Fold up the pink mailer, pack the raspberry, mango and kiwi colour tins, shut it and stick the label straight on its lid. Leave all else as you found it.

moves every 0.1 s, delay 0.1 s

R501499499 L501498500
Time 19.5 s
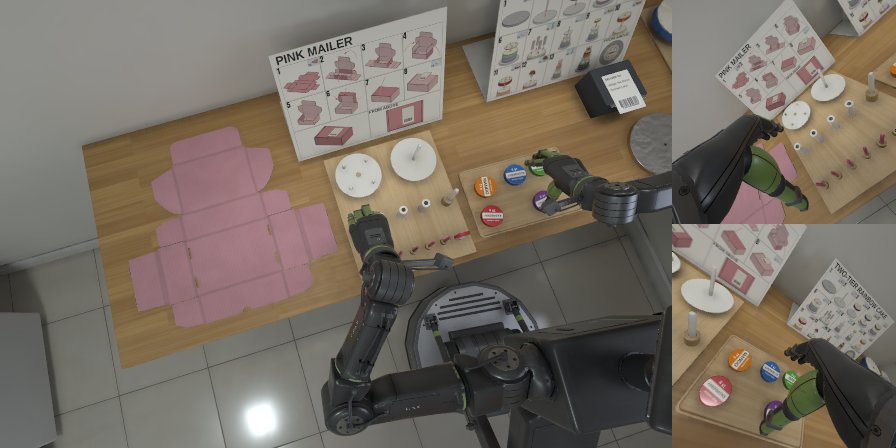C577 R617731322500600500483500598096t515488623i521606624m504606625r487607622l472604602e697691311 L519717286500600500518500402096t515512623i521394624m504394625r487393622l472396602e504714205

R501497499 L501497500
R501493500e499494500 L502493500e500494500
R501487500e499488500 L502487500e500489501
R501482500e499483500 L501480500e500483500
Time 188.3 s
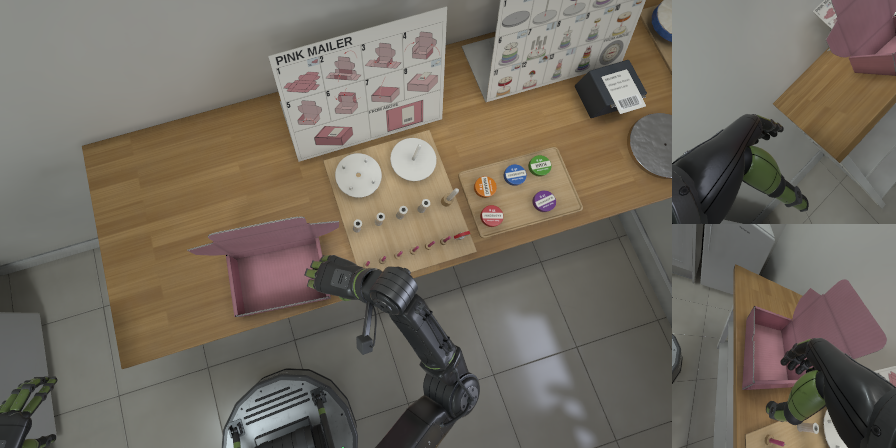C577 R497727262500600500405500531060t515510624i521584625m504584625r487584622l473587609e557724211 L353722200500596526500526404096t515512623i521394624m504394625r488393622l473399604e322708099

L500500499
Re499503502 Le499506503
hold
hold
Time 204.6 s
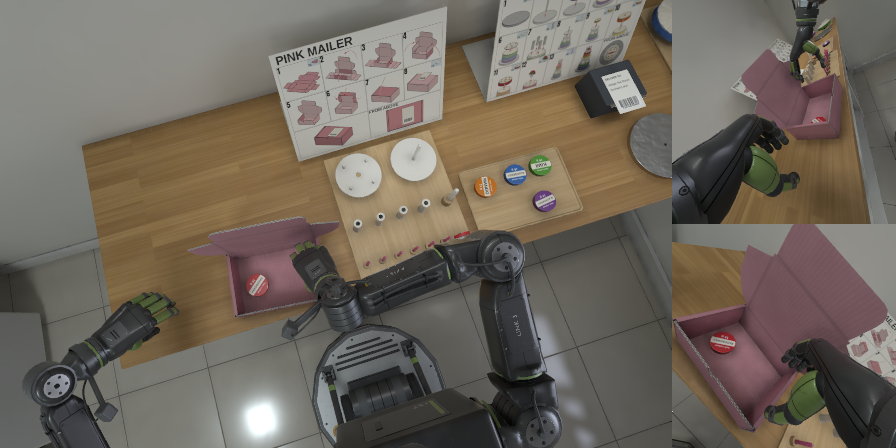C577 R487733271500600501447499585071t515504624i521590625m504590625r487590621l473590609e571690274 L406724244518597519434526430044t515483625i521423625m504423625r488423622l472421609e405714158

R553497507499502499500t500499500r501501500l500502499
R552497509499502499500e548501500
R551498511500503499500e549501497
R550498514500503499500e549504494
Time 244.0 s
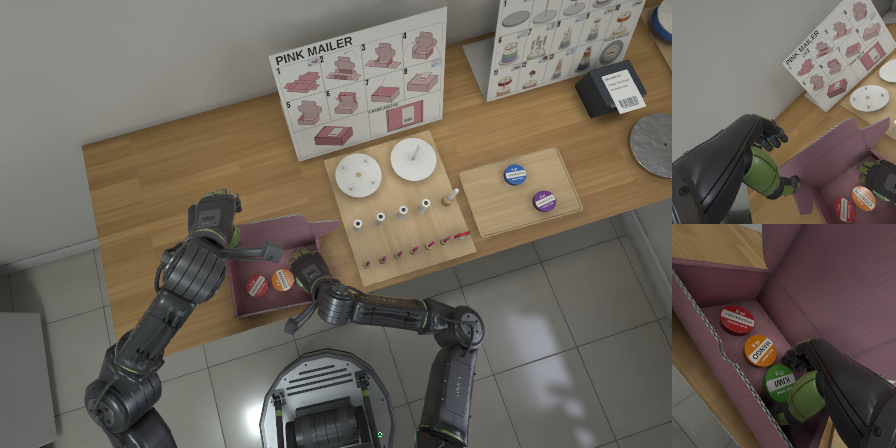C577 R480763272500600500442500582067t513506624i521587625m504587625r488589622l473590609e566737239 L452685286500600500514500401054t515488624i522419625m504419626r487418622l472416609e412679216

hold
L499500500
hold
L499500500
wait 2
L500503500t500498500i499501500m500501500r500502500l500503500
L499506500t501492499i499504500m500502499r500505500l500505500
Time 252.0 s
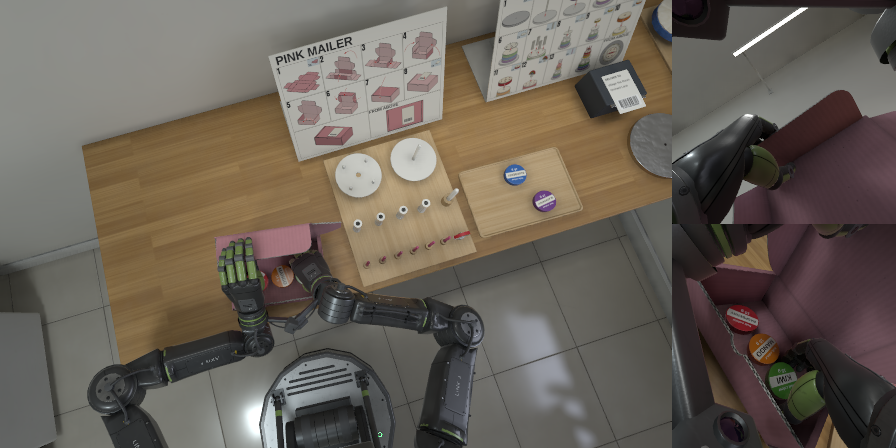C577 R480762272500600500442500582068t515505625i521588625m504588625r488589622l473590609e566737240 L452710282486496599500600504016t515466623i521434624m504435625r487435622l473427609e387723209

L501497490497500499500t503476489i500513496m500508498r501505499
L502495486495500499500t502487494i500510497m500505498l500502500e497494499
Rt500501499 L503492482491500499500t501494498i500507498m500504499l500501500
Rm500501500 L503489481488500499500t500498499i500503499m500502499r500501500
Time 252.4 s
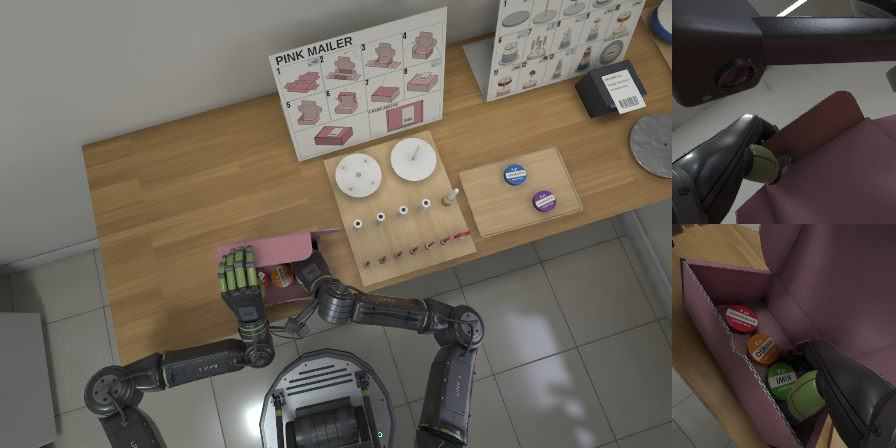C577 R480762272500600500442500582067t515505624i521588625m505587625r488589622l473590609e567737240 L453709277486505599502600495000t517453619i521440623m504440624r488439621l473429609e386721209

Rt500501500 L502486487486500498500t500499499i500501500m500501500r499500500l500499500
Rt500499500m499503500 L502485494484500497500i500499500m500499500r500499500
Rm498503501 L501485499482500498500t500499499i500497500m500497500r500496500l500497500e500481501
L500485501481500498500t500497499i500500499m500499500r500499500l500499500e499477501
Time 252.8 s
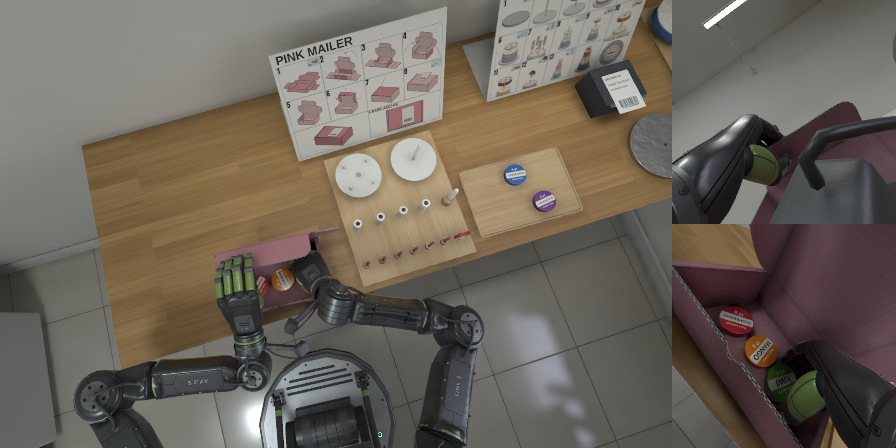C577 R480762272500600500442500582067t516506624i521588625m505588625r488589622l473590609e567738239 L453705274487526596505596474001t516455620i521439624m504439624r488439621l473428609e385718208

Re500500500 L499485501483500498500t500500499i500499500m500498500r500498500l500498500e500479500
L500487500483500498500t500509501i500493500m500493500r500492500l500494500
Rl500501500 L500487500484500498500t499519504i500488502m500491501r500491500l500496500
L500488501484500498500t499519504l500499500
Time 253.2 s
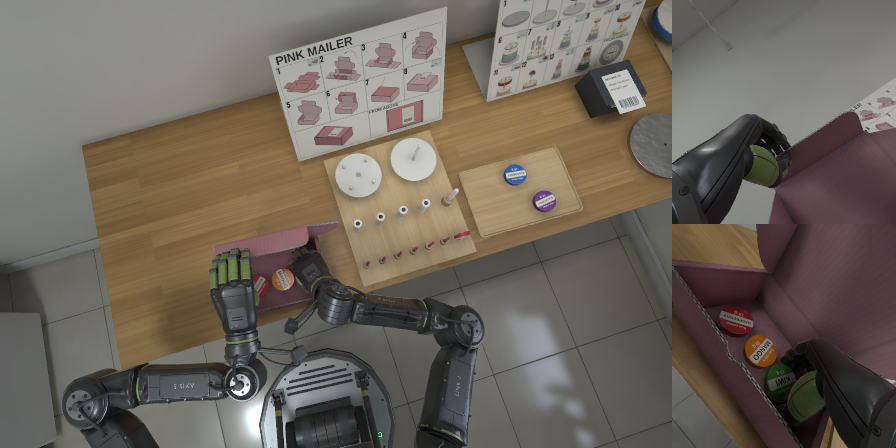C577 R480762272500600500442500582068t516505624i521588625m504588625r488589622l473590609e567737240 L453700274489554584508584447016t516463621i521431624m504432624r488430621l472423609e385707209

L500489501485500498500t499516503i500494501m500494501r500494500l501500500
L500489501485500498500t500512502i500497500m500494501r500494500l500498500
L499489501485500498500t500509501i500497500m500494500r500495500l500497500e505484501
L500489500486500498500t500507500i500495500m500494500r500495500l500495500e506483501
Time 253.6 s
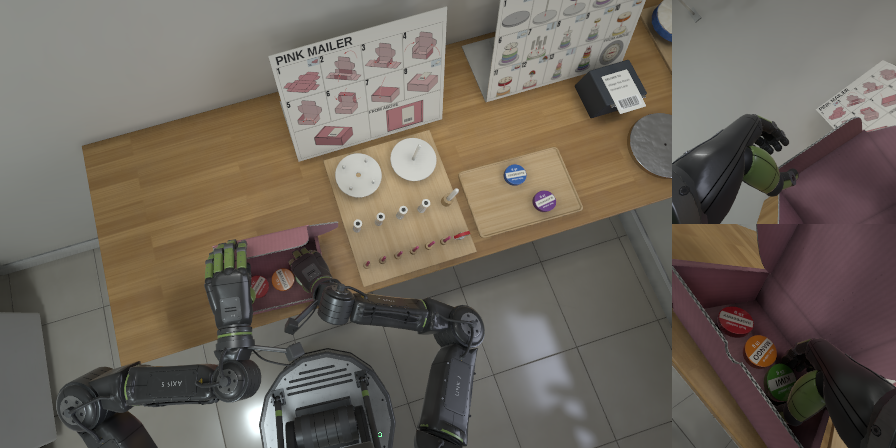C577 R480762272500600500442500582068t516505624i521588625m504588625r488589622l473590609e567737240 L453697274491570571511571431040t515480624i521425625m504425625r488424621l473422609e387702210

Rl499501500 L500489500486500498500t500506500m500495500r500496500l500496500
L500490502485500498500t500506500i500495500m500495500r500495500l500495500
L499491503485500498500t500505500i500496500m500496500r500496500l500496500
L499491502486500498500t500506500i500494500m500495500r500494500l500495500
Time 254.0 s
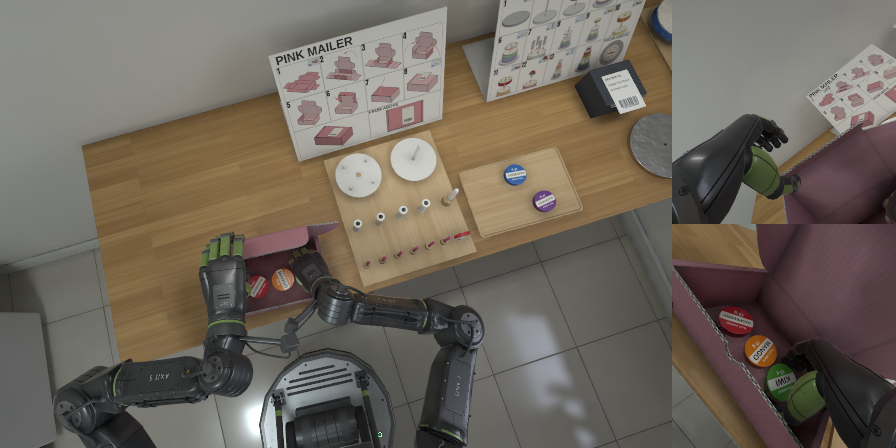C577 R480762272500600500442500582068t516505624i521588625m504588625r488589622l472591609e567737240 L453693274494586550513551415055t515488624i521418625m504418625r488418621l472415609e391694211

L499492502486500499500m500496500r500496500
Rm500501500 L500493503485500499500t500505500i500495500m500495500r500495500l500496499
L500494503485500498500m500496500
L499495504486500498500t500505500i500495500m500495500r500495500l500495498
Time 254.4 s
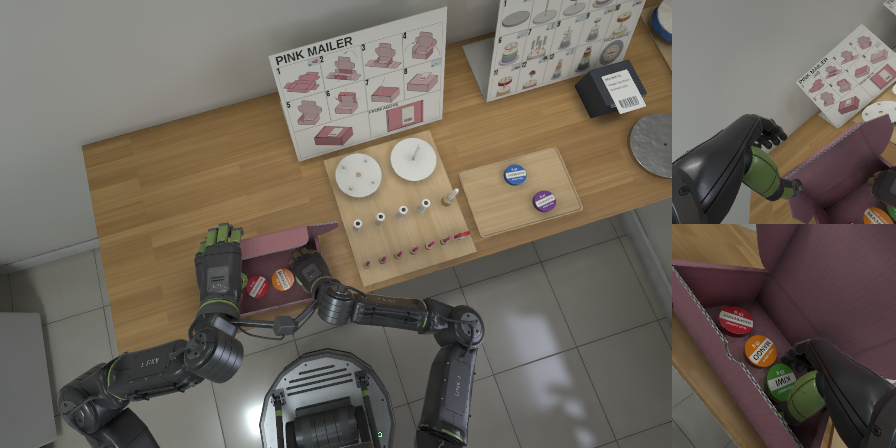C577 R480762272500600500442500582068t516505624i521588625m504589625r488589622l472591609e567737240 L453691275497596529513530405067t515494624i521412625m504412625r488412621l472410609e396690213

Rl501500500 L499495504486500498500l500497499
Rt499500501 L499495504485500498500t500506500i500495500m500495500r500495500l500497499
L499496504485499498500t500504500l500498499e515487502
L499496503487499499500l500498499e513485500
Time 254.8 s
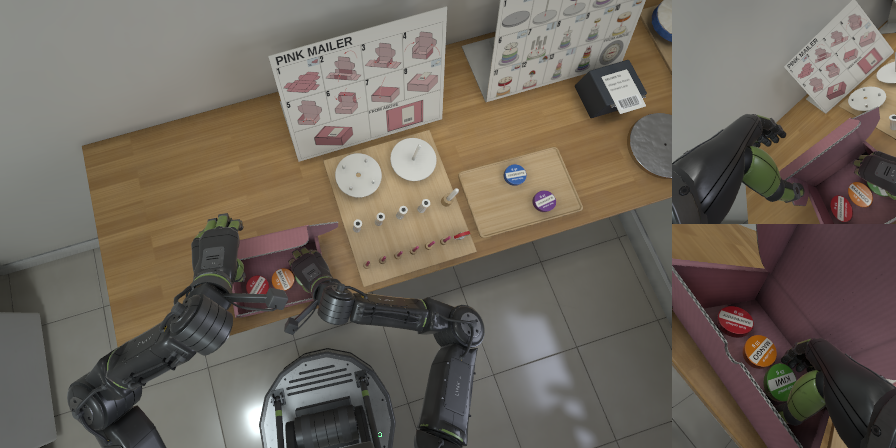C577 R480762272500600500442500582068t516505624i521588625m504589625r488589622l473591609e567737240 L453689276500600509514509401077t515499624i521407625m504407625r487407621l472406607e401687214

Rm500501500 L499497501493500499500e507491500
Rt498500500l499499500
hold
hold
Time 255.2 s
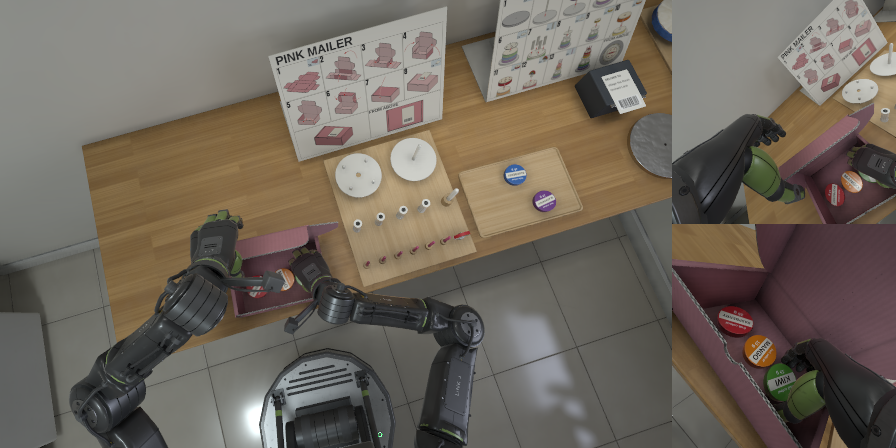C577 R480762272500600500442500582068t516506625i521588625m504589625r488589622l473590609e566737240 L453689276501600500514500401079t515501624i521406625m504406625r487406621l472405607e404683214

Rl499502500
Rt498500499l499503499
hold
Rm500499500 L500498498
Rl500502499
Rl501497501
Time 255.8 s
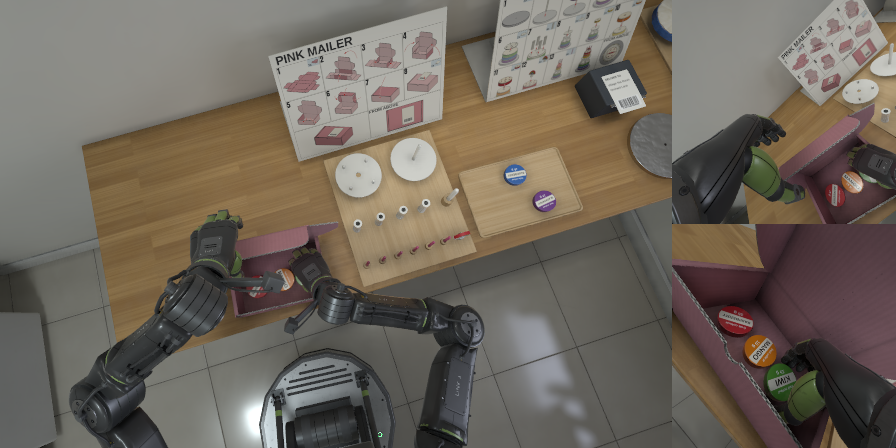C577 R480762272500600500442500582068t514505624i521588625m504589625r488589622l472593608e566737240 L453689276501600500514500401079t515501624i521406625m504406625r487406621l472405607e404683214

Rt499500500
Rt499502500i500499500r500499500l501496502
R500491499t500505500i500498500r500497500l500497501
R500477499t501511500i500495500m500497500r500495500l500497501
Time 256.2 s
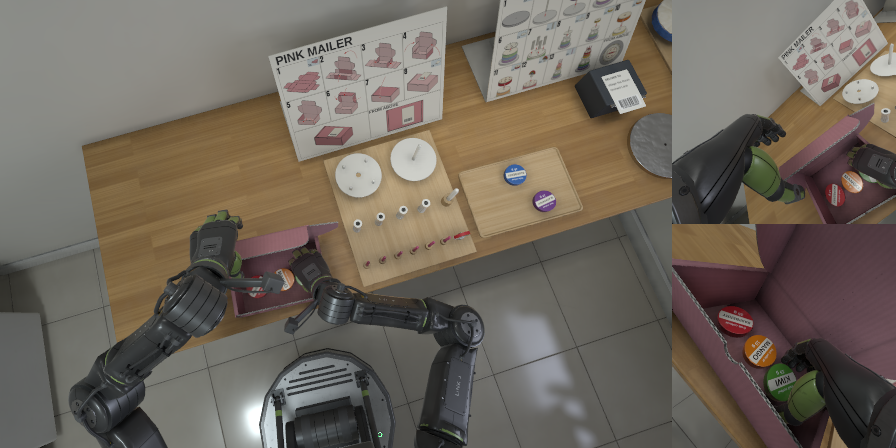C577 R480762272500600500442500582067t514506624i521588625m504589625r488588622l473590609e566737240 L453689276501600500514500401079t515501624i521406625m504406625r487406621l472405607e404683214

R500467499501499500500t502516500i500492500m500495500l500497500
R500464498t501515499i500492500m500494500r500495500l500496500 L500499498t500498500i500501500m500501500r500501500l500501501
R500465498500499500500t500498500i500497500m500495500 L502501484501502500500l501502501e490497494
R501467499500498501500t499495500i500499500m500499500r500499500l499500500 L505503463502505500500t500498500i500502500r500502500l500502501e476491484
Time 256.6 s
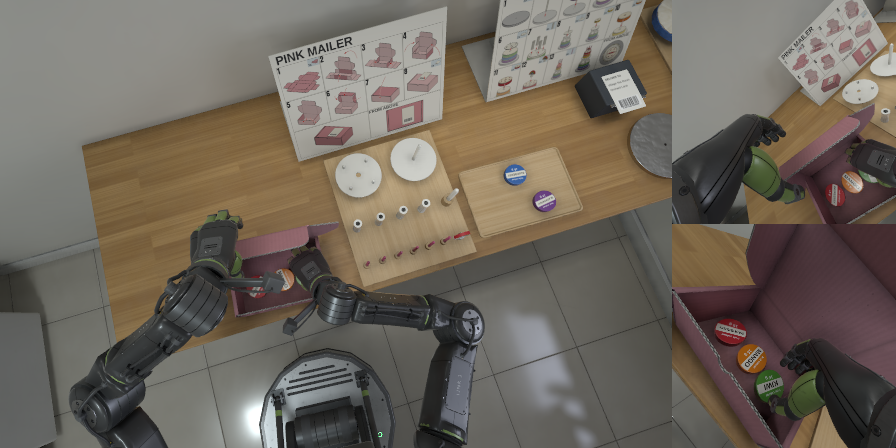C577 R480749272500600501442500581044t516522624i521579625m504583625r488582622l473584610e564730243 L453689276501600500514500401078t515500624i521407625m504406625r487406621l472405607e402682213

R506472498502497502500m500499500r500496500l500496500 L505509451502508500500t500496500i500503500m500501500r500502500e470494481
R513477498504495503500t500505500i500497500r500494500l500493500 L505517451502509500500t500491500i500505500m500503500r500502500l500501501
R521485500505493505500t500502500i500495500m500495500r500495500l500497500 L505528461502510500500t500496500i500502500m500502500
R527492502506491507500t500502500i500495500r500496500l500497500 L503539472502511500500t500502500i500499500
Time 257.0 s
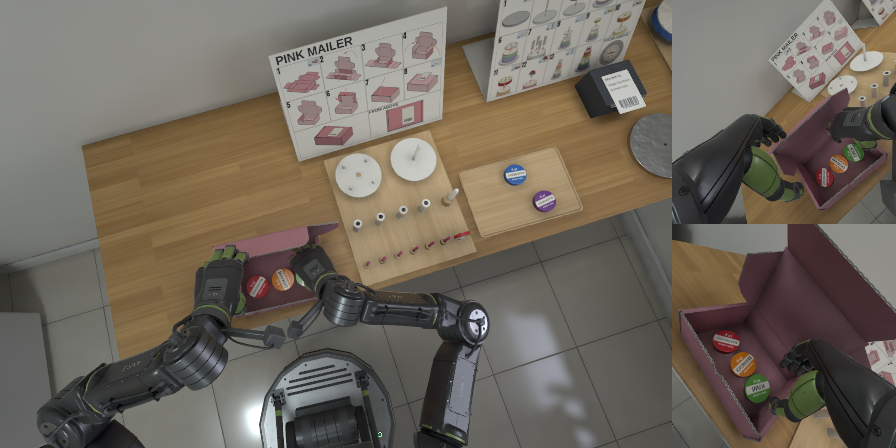C577 R484738272496600504437494577045t515519624i521578625m504581625r488577622l473579610e571727241 L455695256501600505502505400068t515493624i521411625m504409625r488408621l472408608e390684206

R530495502507490508500t500502500i500495500m500495500r500496500l500497500 L500546486500511500500
R531495500508490508500t500503500i500496500m500495500r500496500 L496549500498511500500i500499500
R531495500508490508500i500496500m500495500r500496500l500497500 L494549510497510500500
R530495501508490508500t500503500i500496500m500495500r500496500l500496500 L493548515497509500500e488531496
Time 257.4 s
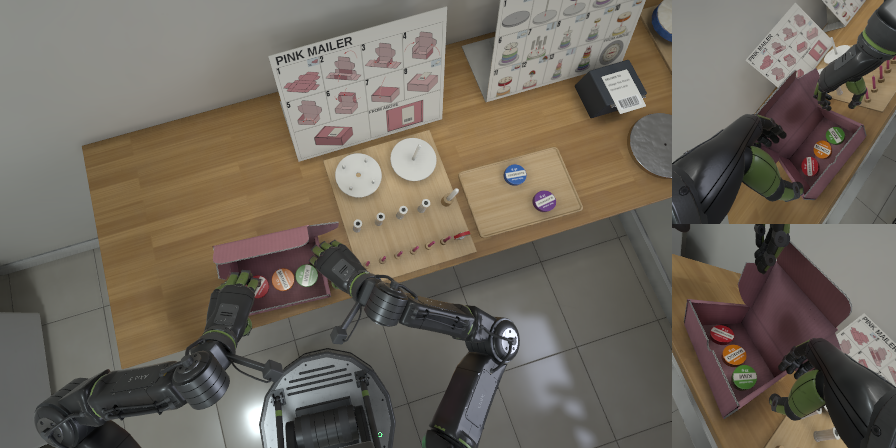C577 R495736273485598512429481567038t515521624i521572625m504575625r488573622l473576610e584730233 L455712253501600505487506401072t515496624i521409625m504409625r488409621l473409609e383695205

R528496503507490508500t500503500i500496500m500495500r500496500 L492549517497507501500e489528495
R526498505507489509500t500503500i500496500m500495500r500496500l500496500 L491549517498506501500
R522499509506489510500t500503500m500495500l500496500 L490548517499505500500
R518500514506489511500t500503500i500497500m500496500r500497500l500495500 L489548516
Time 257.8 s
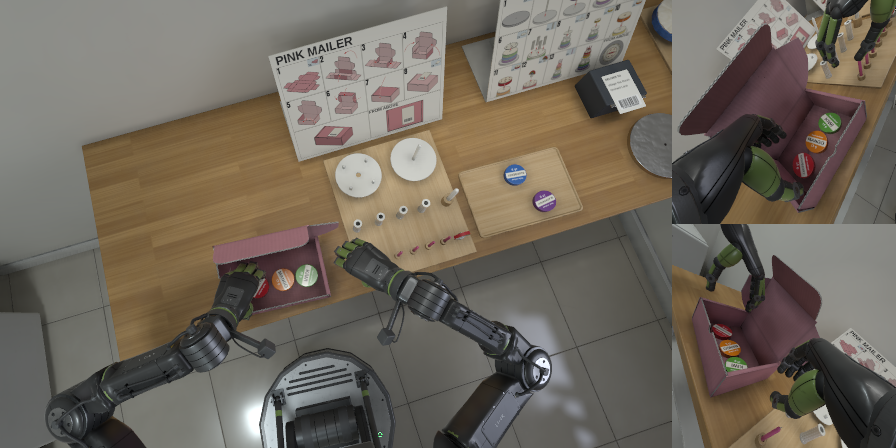C577 R508734275467592520422462550028t515525624i521566625m504568625r488567622l473571610e601731217 L451737261501600500475501403072t515497624i521409625m504409625r488409621l473409609e378712203

R515502518506489511500t500503500m500497500 L491541512
R513503521506488512500t500503500i500498500m500497500r500497500l500497500 L495529506
R511503522506488513500t500504500 L497520502
R510504522506488513500t500501500i500498500m500499500r500498500l500497500 L498516500500500500500
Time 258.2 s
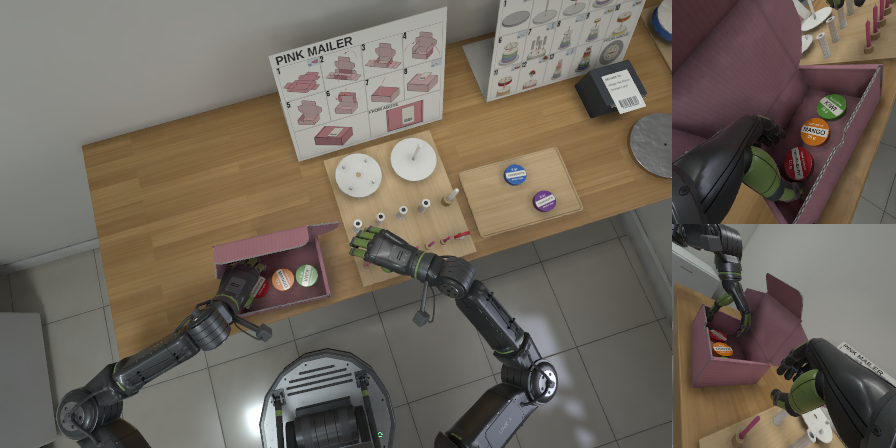C577 R513735283450584520423446535021t515528624i521564625m504564625r488565622l473567610e601736214 L448752266501600500474500404072t515497624i521409625m504409625r488409621l473409609e377719201

R507504523506488512500t500505499i500495499m500498500 L499515499
R504503526505488510500t500501500i500499500m500499500e471514523 L500515498
R494502532503488507500t500506498i500497499m500498499e463503534 L500515498e499505498
R482500538502488503500t500501500i500499500m500499500e451491544 L499514499
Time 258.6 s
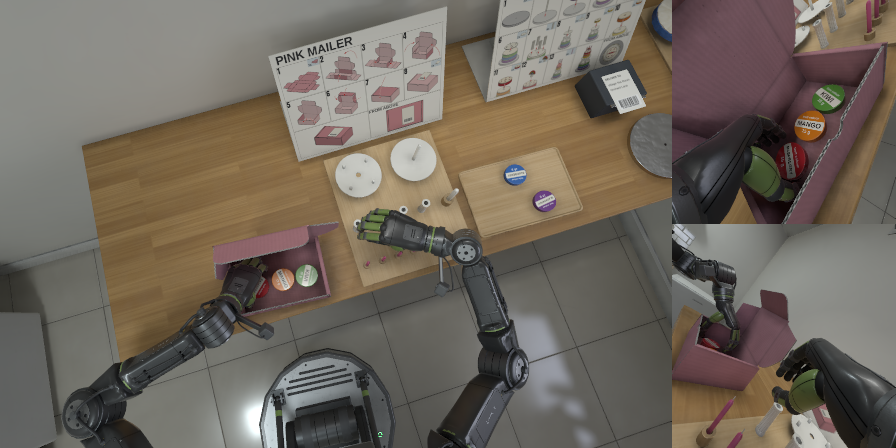C577 R516737295431571514431429514015t515531624i521561625m504562625r488563622l473564610e586745225 L448761266501600500474500404072t515497624i521409625m504409625r488409621l473409609e377723200

R480499529501491501500t500505499i500497499m500498500e459487535 L499511499
R489499512t501508498i500496499m500498499 L498512498
Rt500499500i500501500m500501500 Lt500498501
Rt499495502i500504501 Lt500497501m500498501
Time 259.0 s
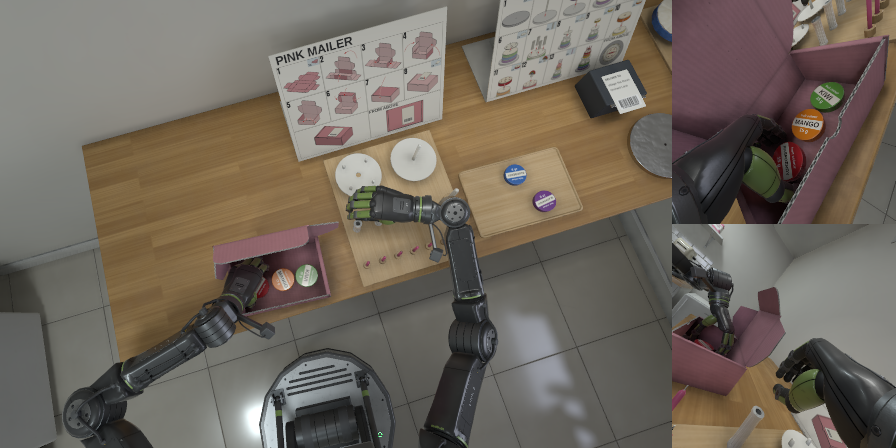C577 R510736305428569507431427506005t516538622i521557624m504560624r488563622l473564610e576742234 L448761266501600501474501404073t515499624i521409625m504411624r488409621l473409609e377723201

R500500500m500502501
Lm501498501
Lt500497500m501497502
R497500501
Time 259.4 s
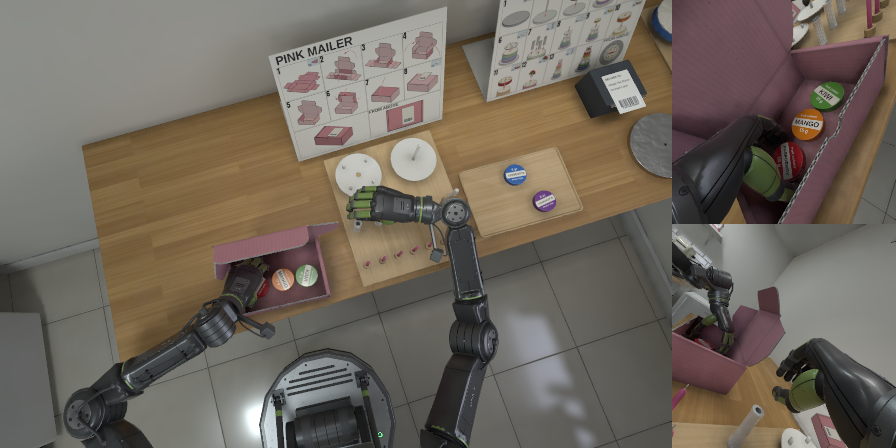C577 R510736305428569507431428506014t515532624i521561625m504562625r488563622l473564610e576742234 L448761266501600500474501404073t515498624i521409625m504411624r488409621l473409609e377723201

Lt500496500
hold
R499499500 Lm500496502
Lt499496501
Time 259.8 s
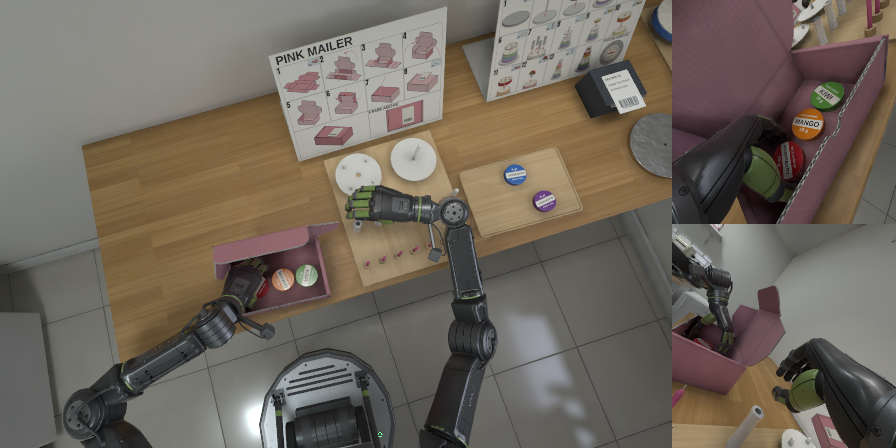C577 R510737305428569507431428506015t515532624i521561625m504562625r488563622l473564610e575742234 L448761266501600501474501403073t515498624i521409625m504410625r488409621l473409609e377723200

hold
R489500497500497500500 L499512498
R475501494500493500500 Lt499496501m500496501
R472502488500493499500
R480501482500495499500 Lt500495500m500495501
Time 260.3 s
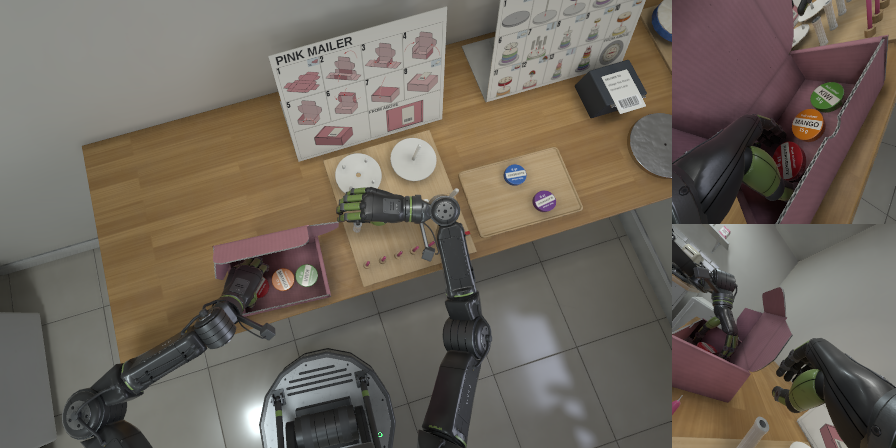C577 R502737302428569502431428501015t515532624i521561625m504562625r488563622l473564610e571742236 L448761266501600501474501403073t515498625i521409625m504411625r488409621l473409609e377723200

R491500475500498499500
R498499469500500498500 Lt500497500i500501500m500498500
R495499467500505497500e528509477 Lt500493500i500504500m500501500
R486498467500510498500i500502501e529507476 Lt500494500i500503500
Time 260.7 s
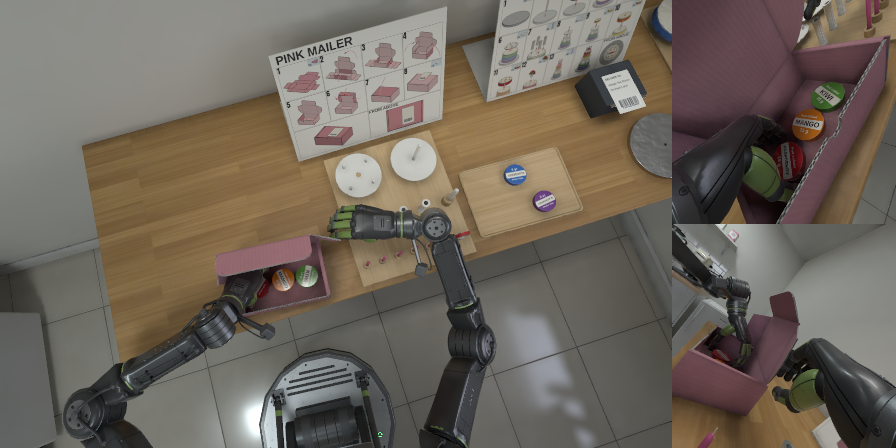C577 R500738291430571502429430501014t515532624i521560625m504562625r488563622l473564610e576746231 L449761266501600501474501404073t514499624i521410625m505411625r488409621l473409609e377723200

R479498472499513498500 Lt501495501m500500501
R476499479499516498500 Li500500501m500499501
R476499486500518499500i501503501 Lt501495501
R478499491500519499500i501503501 Lt501496500i500499500
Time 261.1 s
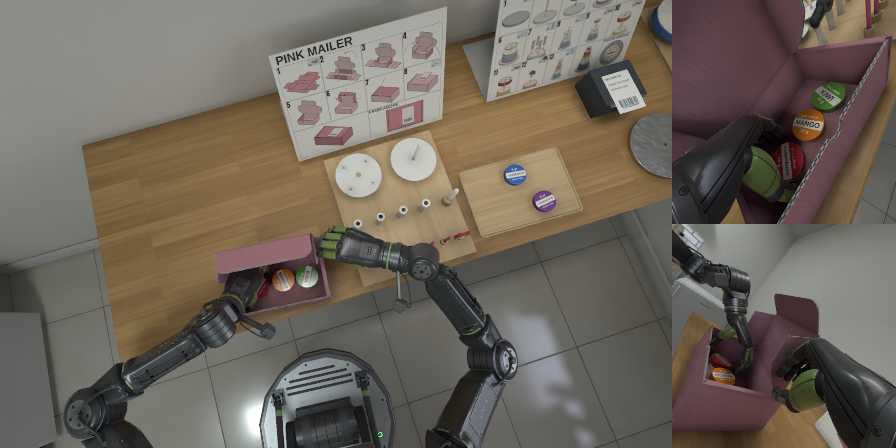C577 R491738281436574519429433520014t515532624i521561626m504561625r488563622l473564610e589746222 L449761266501600501474501404072t514499624i521411626m504411625r488409621l473409609e377723201

R479499495499518500500i501503500
R479499498500516500500i500500499
R480499501500516500500m500503501
R480499505500518500500i500499500
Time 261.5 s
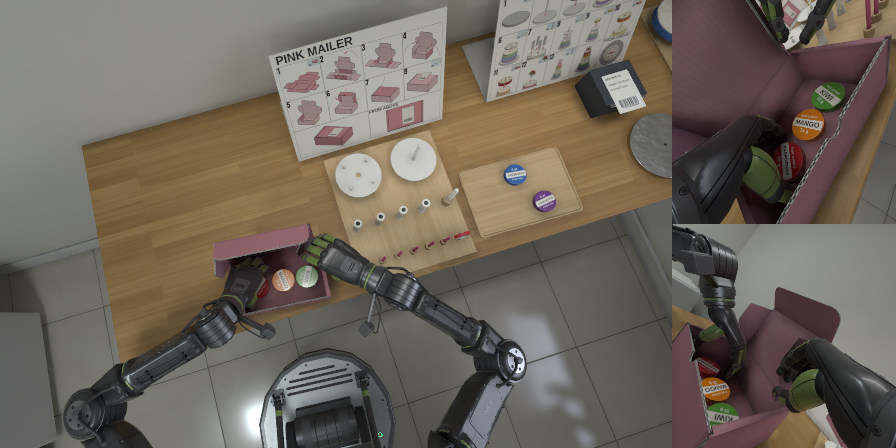C577 R483737280443574534436433538014t515532624i521563625m504560625r488563622l473564610e588746223 L449761266501600501474501404073t514498624i521411625m504411625r488409621l473409609e377723200

R480500510500519500500i500499500m500504501 Lt501497501
R480500514500519500500 Lm500499501
R484499513500516500500
R492499508500509500500m500503501
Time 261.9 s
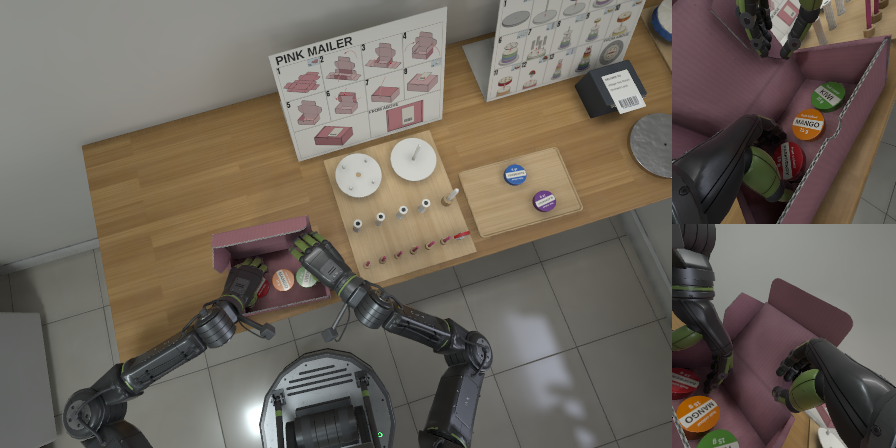C577 R476737284452574547447433552015t515532624i521562625m504562625r488562622l473564610e576755225 L448761266501600501474501404073t515498624i521411625m505411625r488409621l473409609e377723201

R502500499500502500500 Lt500498500
R514501488500498500500m500502501
R520500479500496499500
R519498473498496497500
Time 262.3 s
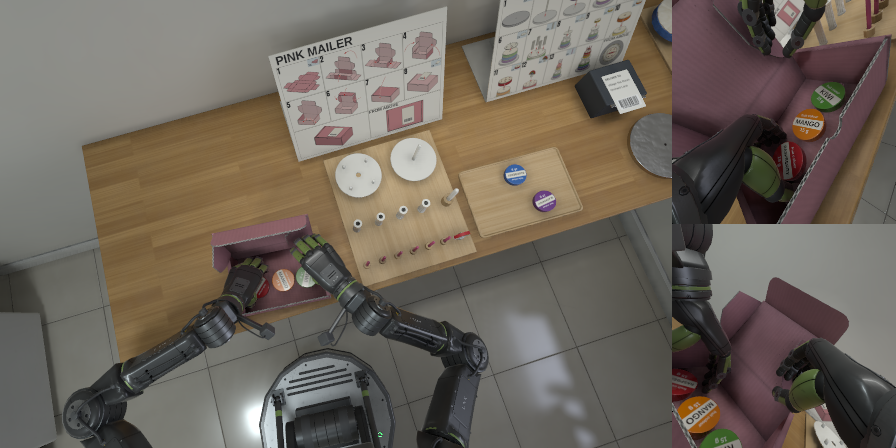C577 R480737279453574548448433553016t515532624i521562625m504564626r488562622l473564610e578756223 L448761266501600501474501404073t515498624i521411625m505411625r488409621l473409609e377723201

R512496466495498495500m499500500
R505494459492501493500m500499500
R501494463493502493500
R499497481496501495500m500499499
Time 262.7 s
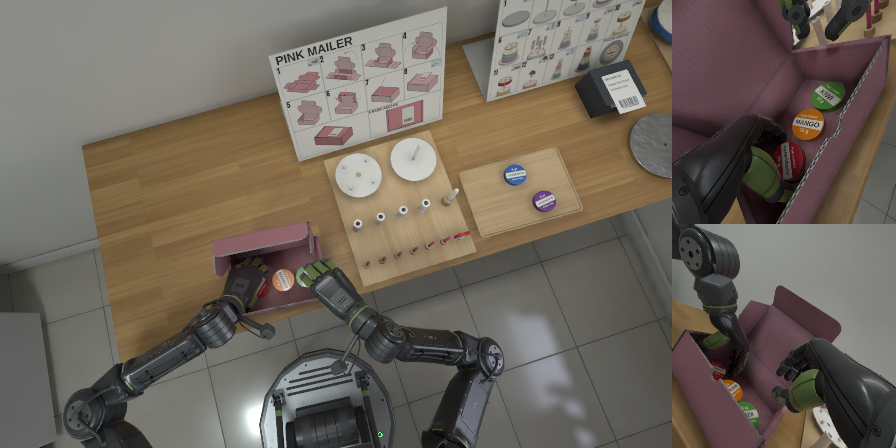C577 R484735263459581541443442558016t515532624i521562625m504563626r488562622l473564610e581753223 L448761266501600501474501404073t515498624i521411625m505410625r488409621l473409609e377723201

R499499496m500499499
hold
hold
hold
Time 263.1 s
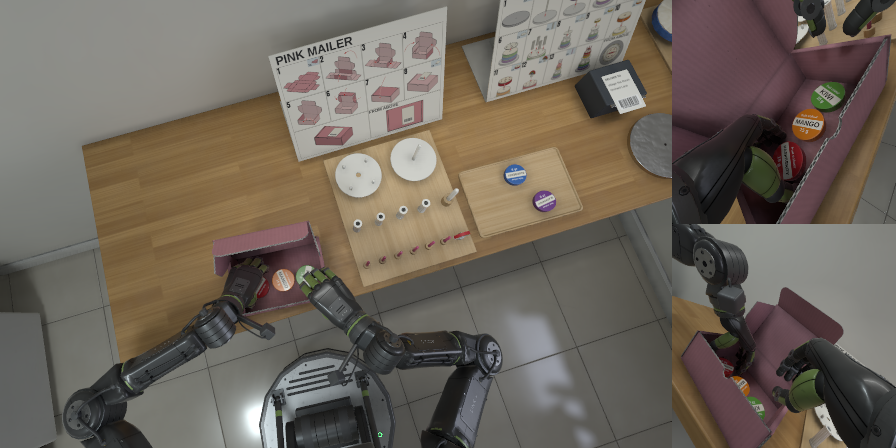C577 R485735262461583540442444559015t515532624i521562625m504562625r488562622l473564610e581752224 L448761266501600501474501404073t515498624i521411625m505410625r488409621l473409609e377723201

R496491500497503498500t500497500i500503500m500502500r500503500l500503500 L498497498
R493482499493505496500t500494500i500505500m500505500r500505500l500506500 L498483498
R492479497492506495500t500495500 L499471498r500501500
R494479496493506495500t500495500i500505500m500505500r500505500l500505500 L500469495t500497500i500503500m499504500r500504500l500502501
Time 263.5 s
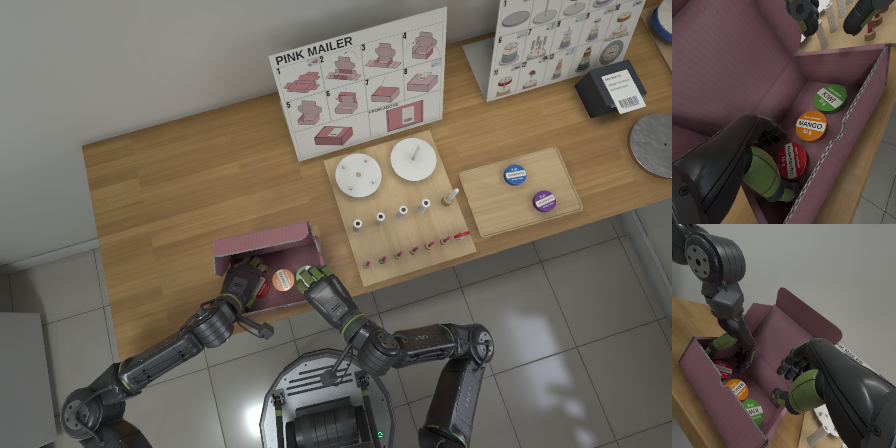C577 R482730262467588536443452567024t515527624i521566625m504566625r488567622l473569610e572746233 L448755266501600500474500404072t515496624i521410625m505409626r488409621l473409608e377720201

R495479495493506495500i500504500m500504500 L501473492t500493500m500501499
R494479496493506495500t500495500i500505500m500505500r500505500l499505500 L502477491t500495500i500504500m500504500r500505500l500504500
R493479497493506495500 L502480490t500493500i500504500l500503500
R494479497493506495500t500495500i500505500m500505500r500505500l500505500e478467516 L502481490t501484499i500509500m500506500r500505500l500504500
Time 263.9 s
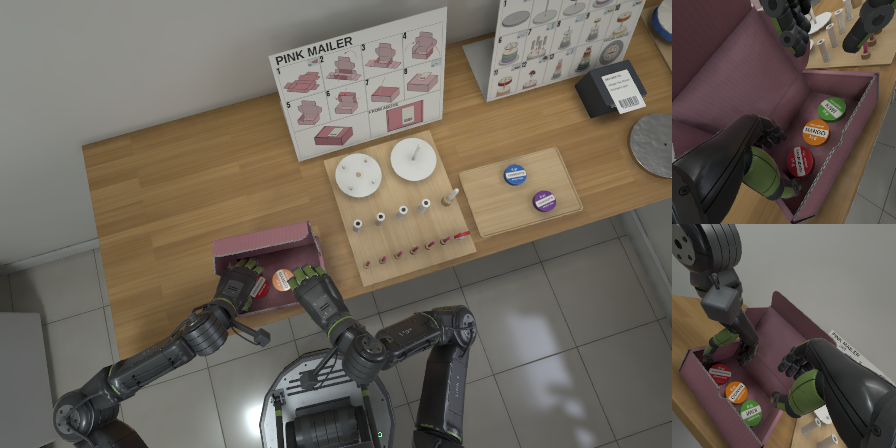C577 R480721261477593529447463576034t514522624i521572625m504572625r488572622l472574610e560735242 L449745262501600500474501404061t515490624i521415625m504414625r488414621l473414609e377715201

R494479497493506495500t501496500r500504500e486463514 L501482489502502499500t500499500i500501500m500501500
R494479497493506495500t501495500i500505500m500505500r500505500l500505500e487460511 L501483488504503499500t500491499i500506499m500504499r500505500l500504500
R494479497492506495500t500496500e487459508 L500486487505504498500t499503501i500502500m500505500
R494479497493506495500t500495500i500505500m500505500r500505500l500505500e488460505 L499487487506505497500t500495500i500503500m500502500r500505500l500504500
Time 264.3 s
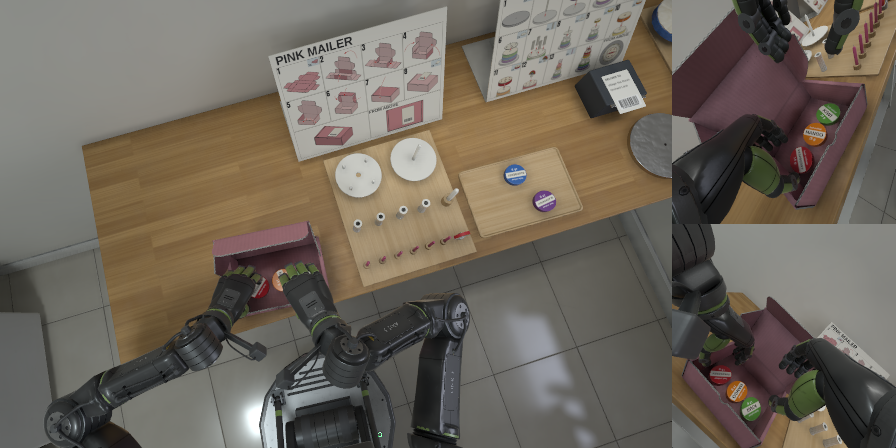C577 R478713260486597521451474584044t515518624i521577625m504577625r488577622l473579610e555722247 L449739258502600504471505404047t515481624i521421625m504417625r488419621l473418609e375713200

R494479499493506496500t500496500 L497489487507507497500t500502500i500502500m500504500l500503500
R494479500493505496500t500495500i500505500m500504500r500505500l500504500e489464500 L496490488508508496500t500495499i500503500m500501500r500505500l500505500
R494480503494505496500t500496500m500503500l500503500e494462498 L494494488509508495500t501484497i500509499m500505499e481508475
R494477506495506497500t500495500i500505500m500505500r500505500l500504500e493463496 L492495489510509494500t500497500i500504500m500505500r500505500l500504500
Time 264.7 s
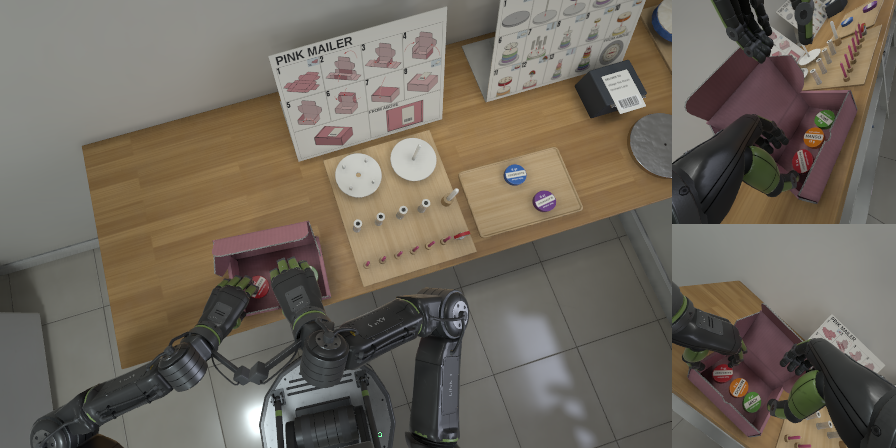C577 R476704260495599510459489590056t515511624i521582625m504582625r488583622l472585610e549702248 L447734253510598517460519410037t515476623i521426625m504422625r488425621l473423609e367715189

R494476509495506498500t500496500e493466495 L490496491510510493500i500503500l500503500
R494478512495506498500t500495500i500505500m500505500r500505500l500503499e492470494 L488501492510510492500t499503502i500503501m500504501r500505500l500505500
R493479514496505499500t500496500m500504500l500503499e491471493 L487501493511511491500m500504501
R494482515497504499500t500495500i500505500m500505500r500505500l500505498e492475493 L487502493511511491500t500497500i500504500m500505500r500505500l500505500
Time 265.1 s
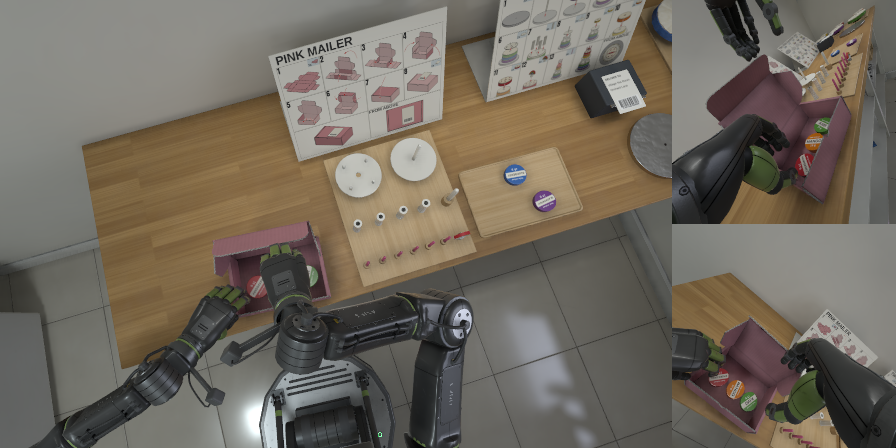C577 R473695264499600504466496594066t515507624i521587625m504587625r488588622l473588610e546691246 L443734250522593528451536420032t515476624i521430625m504427625r488430621l473428609e361718177

R495487516498504499500t500496500m500504500e494479493 L486502494511511491500t500497500i500503500m500506500r500503500
R496493516499503500500t500494500i500505500m500505500r500505500l499506498e497484494 L486502494511511491500t501494499i500504499m500502499r500504500l500504500
R498497516500502500500e499488495 L487502496511511492500t502482495i500510497m500504498l500503500
R499499516500502500500t500496500i499504500m500504500r500504500l499506498e499490496 L488502499510511493500t500498500i500502500m500501500r500503500l500503500
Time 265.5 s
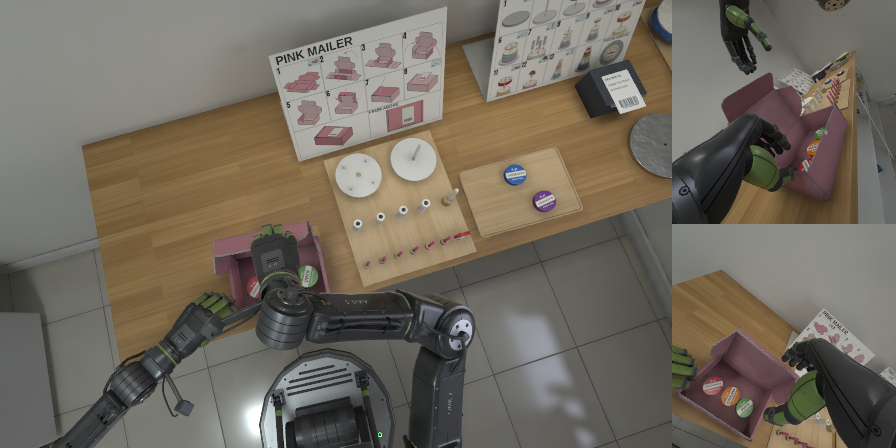C577 R470690272500600500471500596079t515500625i522594625m504594625r488594622l472594607e544680242 L436735248541582539444557440017t516467623i521437624m504433624r488435621l472433609e356720158

R498501516500502501500t500497500i499504500m500504500r500504500l500504498e497495498 L489503503508511494500t499502501i500500501m500502501l500502500
R497501515i500503500 L490504506506513495500i500499501m500503501r500502500l500502500
R499501509501501500500 L493504510504516497500t500501500i500499500m499500500
L495504514503517498500t501492498i500504499m500502499
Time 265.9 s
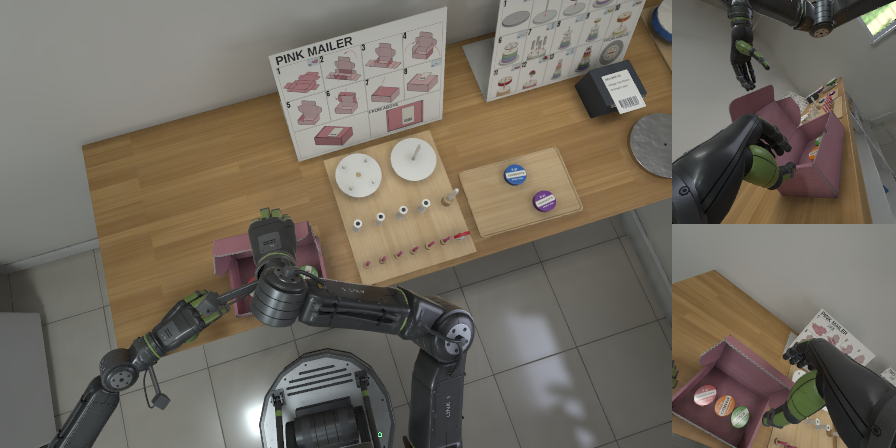C577 R469691278500600500473500596086t515497624i521598625m504597625r488598622l473596607e542679242 L432736251555575537439566457017t515468624i521438625m504436625r488438621l472436609e357728158

L497504516502518499500t500500501i500501500m500502500
L499505516501518500500t500497500i500502500m500502500
L502508515500515500500t500491497i500505499m500504499
L505511512500511500500t500503500i500499500m500501500
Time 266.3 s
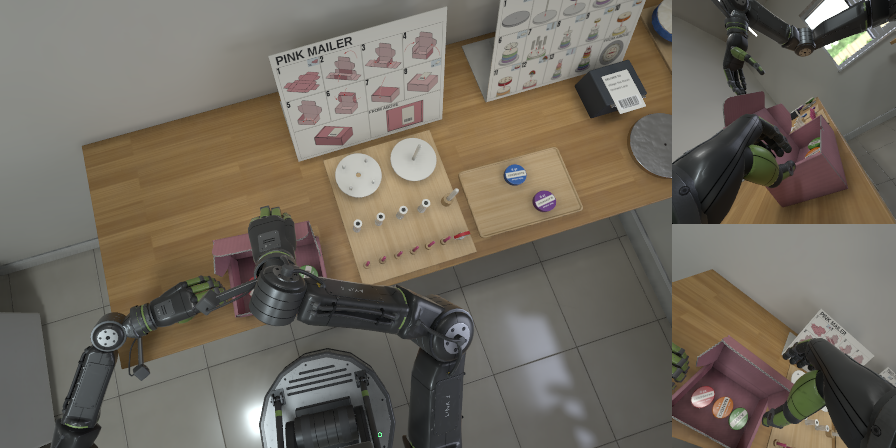C577 R469691278500600501474499596086t515497624i521598625m504597625r488598622l473596607e542679242 L431739257564573522431568475008t516462623i521441624m504438625r488438621l472436609e363736173

R501499499 L506515507500506501500i500497501
L506516502
L505516499
L503514499
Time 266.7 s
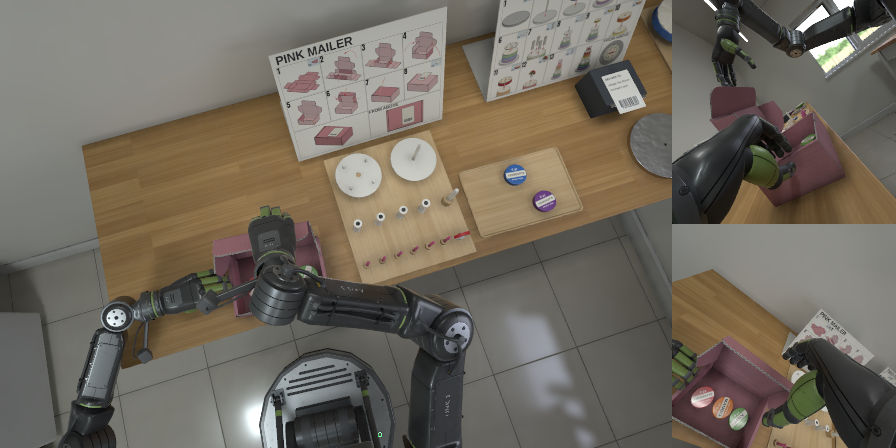C577 R469691278500600501474499596086t515497624i521598625m504597625r488598622l473596607e542679242 L433746259565573519430568479016t515468624i521438625m504437625r488438621l472436609e366740177

L502510499
Li500501500
L503509500i500502499m500504500
Li500503499m500505500
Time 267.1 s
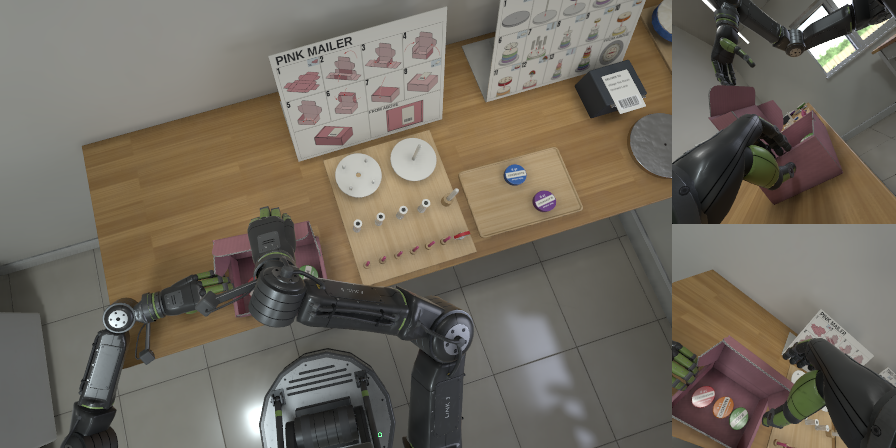C577 R469691278500600501474499596086t515497624i521598625m504597625r488598622l473596607e542679242 L433747259566572520430569480018t515469624i521436626m504435625r488438621l472436609e367741177

hold
Li500504499m500506500
R502499500 Lm500507500
R503498500
Lm500507500
R502499500 Li500504499m500507500
